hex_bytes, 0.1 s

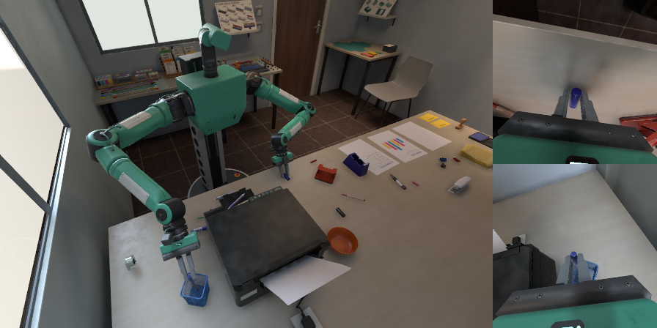R -193 724 295, 28 70 -66, -94 5 -35, 11. L 201 912 925, 18 90 -39, 90 0 43, 23. Base. Camera 927, -1 67 75, 100 2 0

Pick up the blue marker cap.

77B7FC865800800800EA0800800800808802803CE8800800800
